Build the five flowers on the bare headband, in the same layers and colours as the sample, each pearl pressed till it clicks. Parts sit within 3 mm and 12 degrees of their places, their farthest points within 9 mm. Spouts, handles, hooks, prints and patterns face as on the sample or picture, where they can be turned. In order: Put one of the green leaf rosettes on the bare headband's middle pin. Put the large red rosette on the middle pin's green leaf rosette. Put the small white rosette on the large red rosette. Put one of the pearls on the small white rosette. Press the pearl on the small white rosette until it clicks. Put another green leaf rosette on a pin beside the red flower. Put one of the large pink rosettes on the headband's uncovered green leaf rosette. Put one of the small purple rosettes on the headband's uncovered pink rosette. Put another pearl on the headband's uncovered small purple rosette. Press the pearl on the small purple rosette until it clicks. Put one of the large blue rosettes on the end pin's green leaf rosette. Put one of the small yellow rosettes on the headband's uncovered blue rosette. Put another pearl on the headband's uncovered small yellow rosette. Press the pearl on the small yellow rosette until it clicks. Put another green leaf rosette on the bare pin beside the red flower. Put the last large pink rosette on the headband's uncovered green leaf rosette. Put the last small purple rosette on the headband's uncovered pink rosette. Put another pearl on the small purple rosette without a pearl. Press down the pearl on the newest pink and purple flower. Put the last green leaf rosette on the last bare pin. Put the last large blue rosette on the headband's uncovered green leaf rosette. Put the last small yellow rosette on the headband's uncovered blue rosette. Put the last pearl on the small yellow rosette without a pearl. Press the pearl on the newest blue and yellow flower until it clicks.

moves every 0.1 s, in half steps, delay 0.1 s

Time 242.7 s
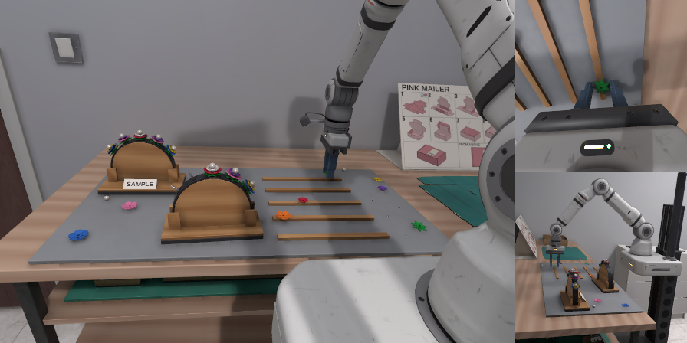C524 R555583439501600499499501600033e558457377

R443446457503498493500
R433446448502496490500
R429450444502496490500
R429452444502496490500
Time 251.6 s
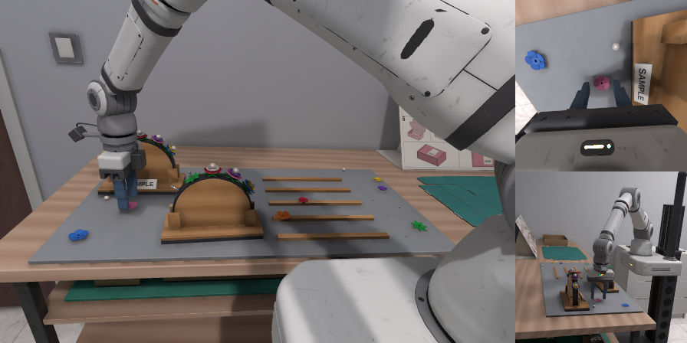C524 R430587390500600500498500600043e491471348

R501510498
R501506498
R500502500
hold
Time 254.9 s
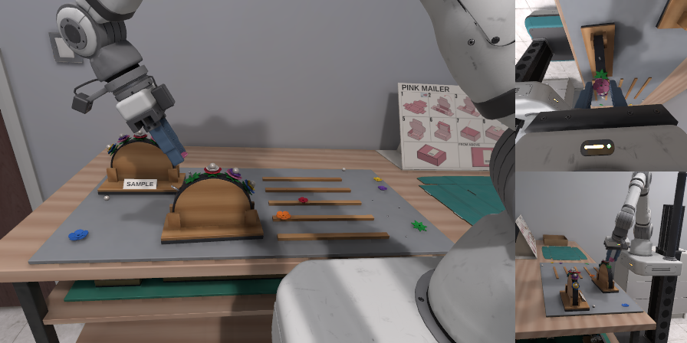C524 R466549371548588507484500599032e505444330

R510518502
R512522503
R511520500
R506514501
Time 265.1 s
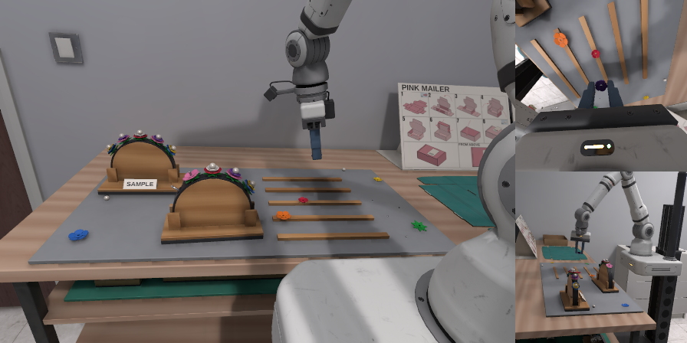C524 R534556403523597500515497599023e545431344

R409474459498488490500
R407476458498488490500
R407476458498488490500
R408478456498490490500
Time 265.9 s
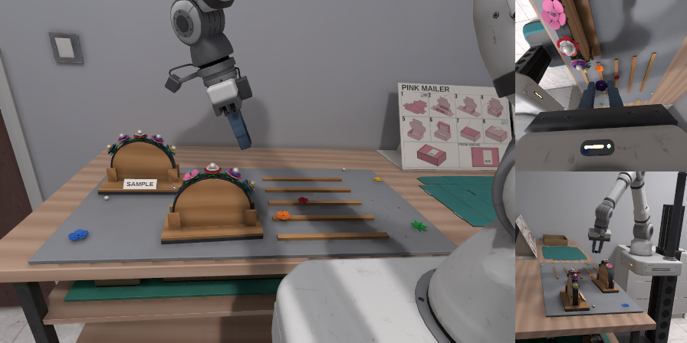C524 R493546384539592504496498600023e524433333

R408494456499492493500
R416502458499492493500
R425510462499492493500
R451518473499492493500
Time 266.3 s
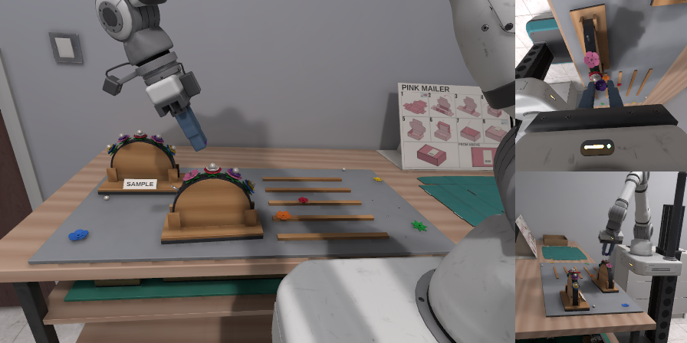C524 R473545375544589506489499599023e512439330

R475522487498494495500
R494516495499496497500
R501508498
R503502499
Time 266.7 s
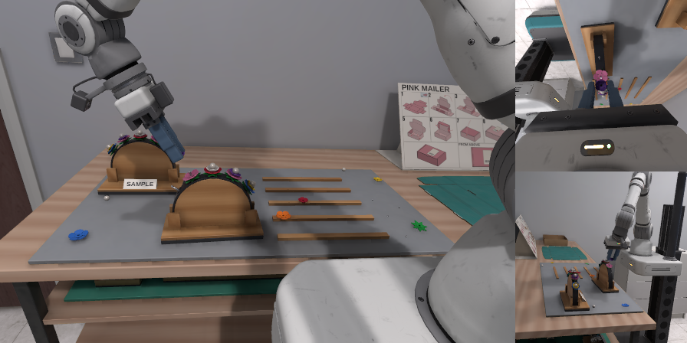C524 R466549371548587507484500599023e505444330

R502500501
hold
hold
R506510501
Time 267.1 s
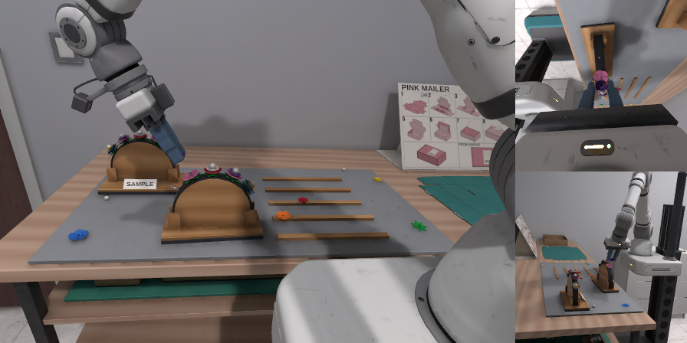C524 R466549371548588508484500599023e505444330

R512520503
R512524503501498503500
R511520500
R508514501
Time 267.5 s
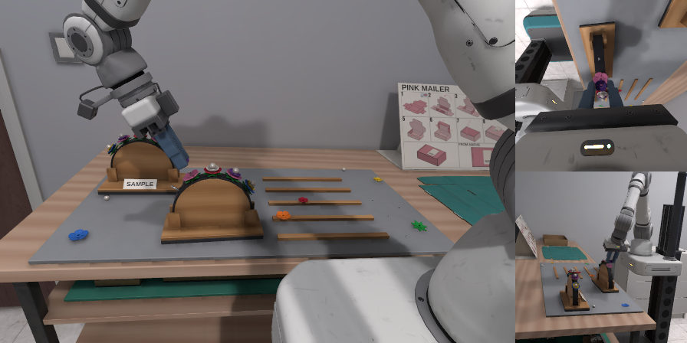C524 R468553371547588508483500599023e505444330

R505510502
R502506501
R503502499
R502502501
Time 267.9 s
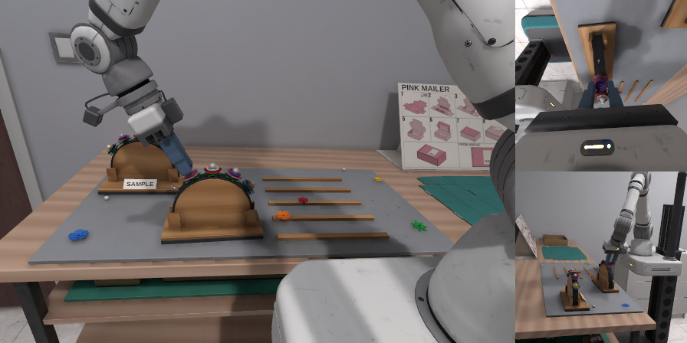C524 R469555372547588508483500599023e505444331

R502502501
R502502501
R502502501
R502504501
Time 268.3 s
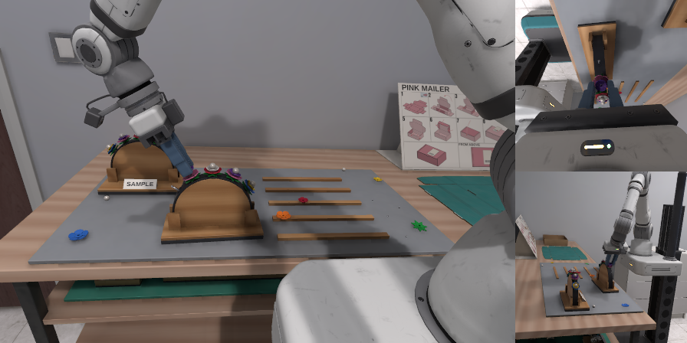C524 R470556372547588508483500599023e505444331

hold
hold
hold
R501502498
R503504499
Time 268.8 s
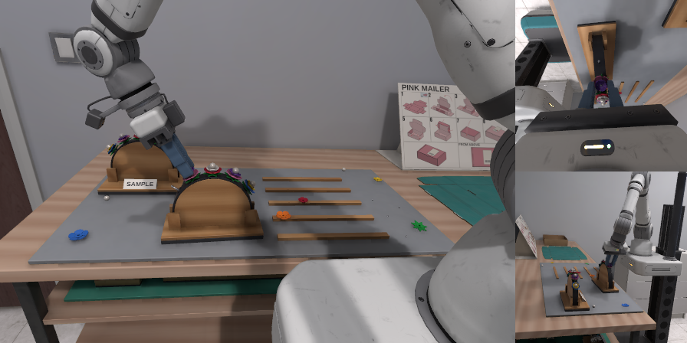C524 R470556372547588508483500599023e505445331

R502504501
R502504501
hold
hold
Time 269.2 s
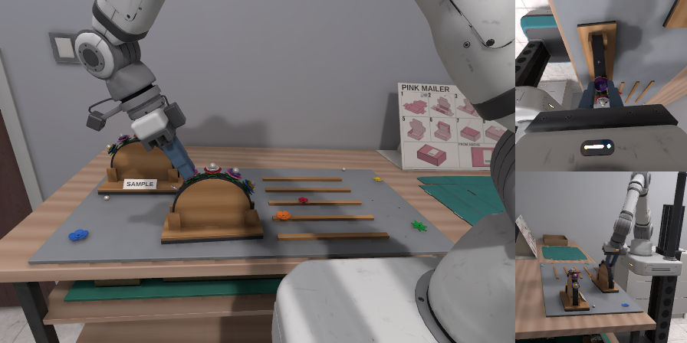C524 R470557372547588508483500599023e505445331

hold
R502500501500500500507
hold
R500500500
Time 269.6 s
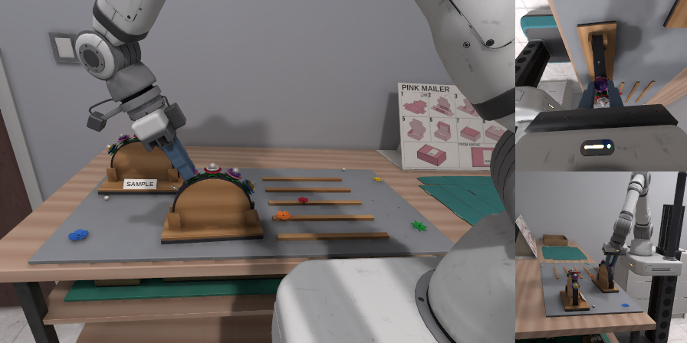C524 R471557372547588508483500599023e505445331

hold
hold
hold
R494488499500500500491
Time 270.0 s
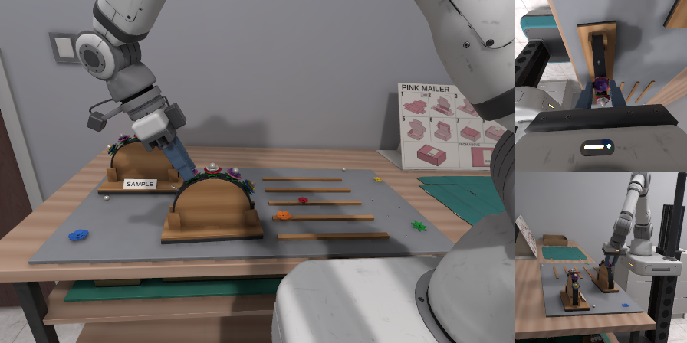C524 R471557372547588508483500599030e505445331

R483478499501500503500
R461486509499502508500
R439504523497502512500
R421524535497502516500
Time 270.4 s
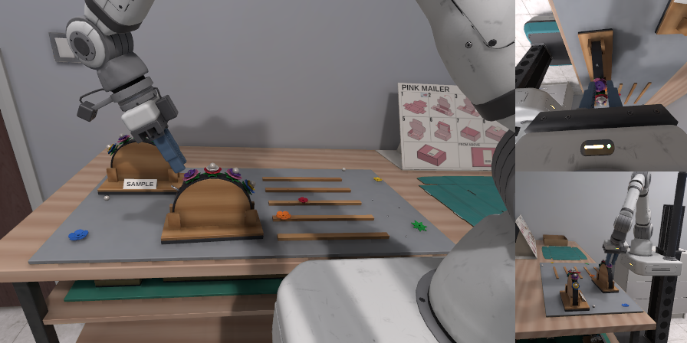C524 R464555373543590507484500599021e504445331

R414534540498502519500
R412540540498502519500
R411544541497502521500
R413546542496502523500
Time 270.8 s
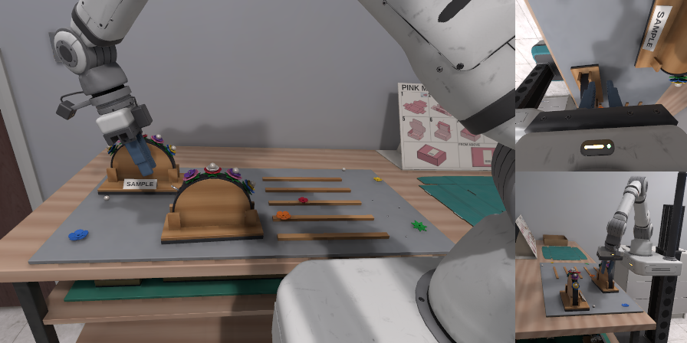C524 R446562381531595505486500599021e496455337

R415548543496504523500
R416550541496504523500
R418552542499502522500
R424550538499502522500
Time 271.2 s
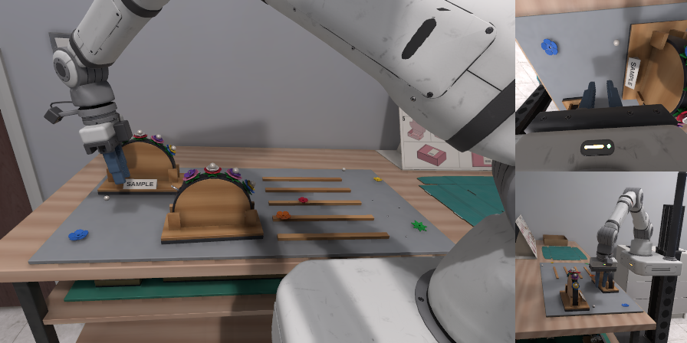C524 R427573391516599502488500599021e489470344

R435548532497502521500
R454538523497502516500
R472528514498502514500
R487514505
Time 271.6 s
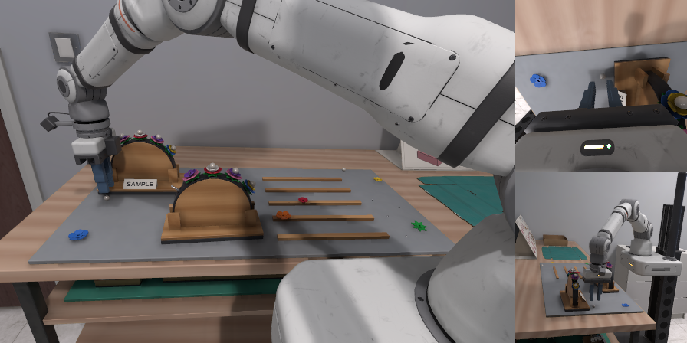C524 R415582397503600499490501599021e484485350

hold
hold
hold
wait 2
R500506500
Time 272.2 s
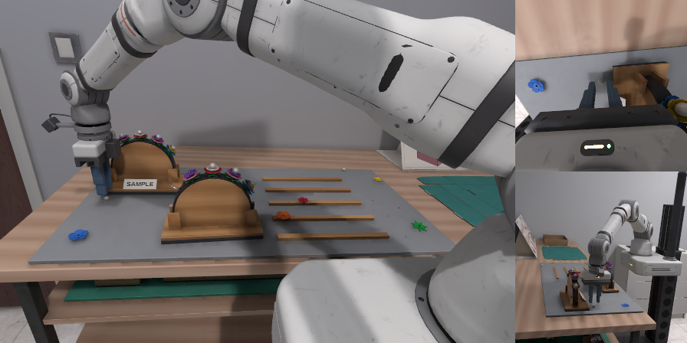C524 R414583397501600499490501599021e484486350

R500512500
R500518500
R500520500
R500516500
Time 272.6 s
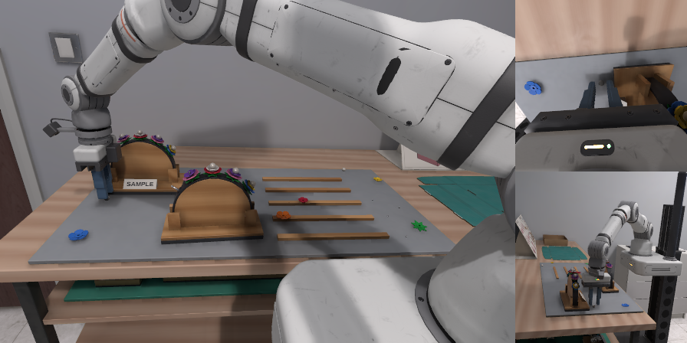C524 R414587397501600499490501599021e484488351

R500510500
R500504500
R500502500
hold
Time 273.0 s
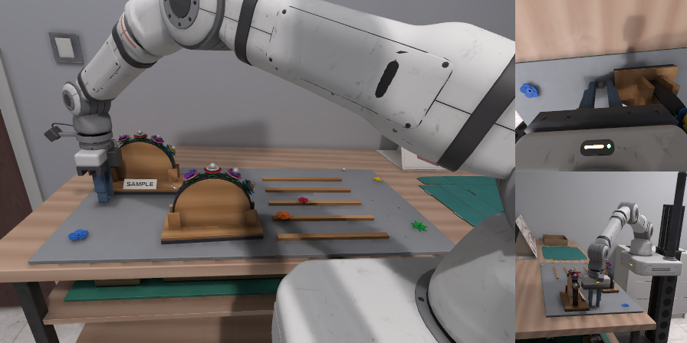C524 R414589397501600499490501599021e483489351

hold
R500498500502500501489
hold
hold
hold
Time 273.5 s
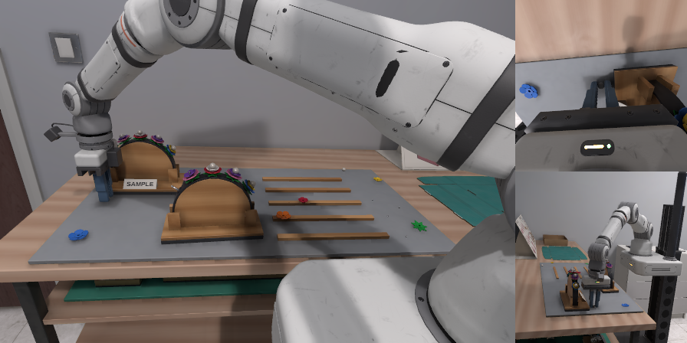C524 R414588397500600500490500599012e483489351

hold
R500500500500500500497
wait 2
R501486498
R506470496499500497500
R524452486499498493500
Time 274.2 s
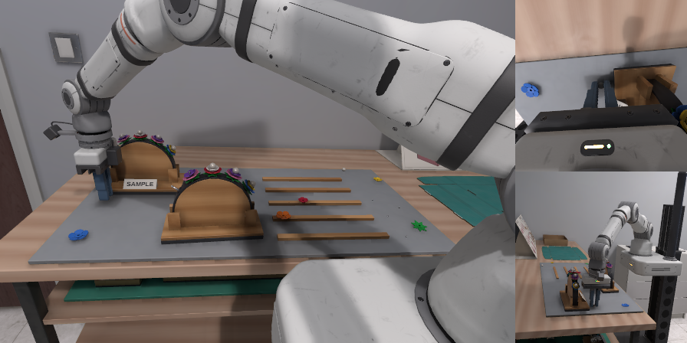C524 R414587397501600500490500599011e484488351

R544442476501498487500
R560436468503498484500
R572436462504498482500
R577438460502498481500
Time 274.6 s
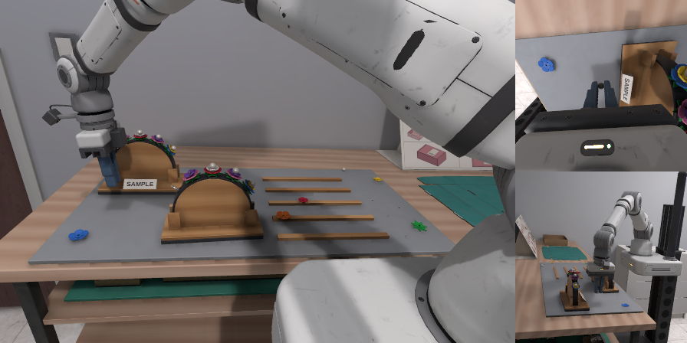C524 R424574392510599501488500599011e487475347

R581438457503498479500
R581440457503498479500
R581442457501498478500
R582444458501498478500
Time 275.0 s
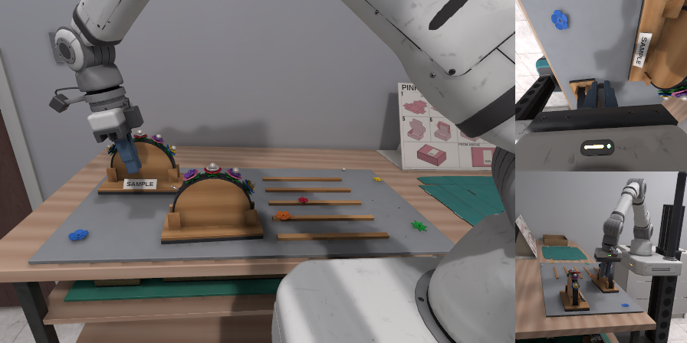C524 R442561382524597504487499599011e495458339

R584446459503498479500
R580452459503498479500
R571462464502498481500
R554478476501498483500
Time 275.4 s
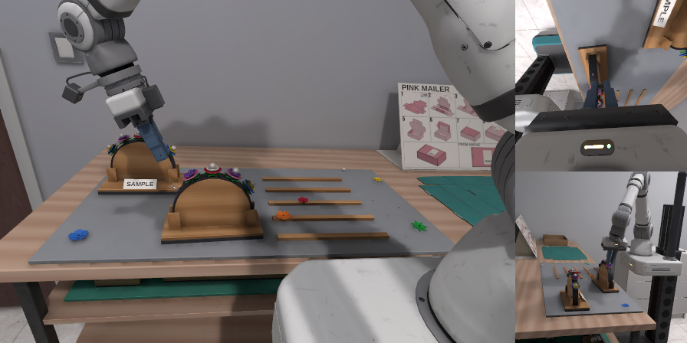C524 R459550374538592506485500599011e504446332

R538492484500498485500
R519502493
R507504499
R504502502501500498500
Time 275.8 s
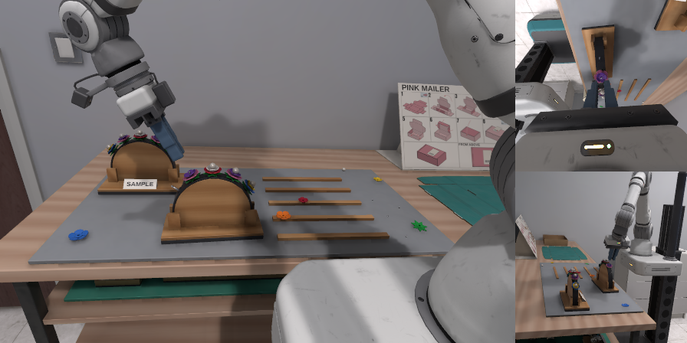C524 R466548371545589507484500599011e506443329

hold
hold
R504512500
R511522500
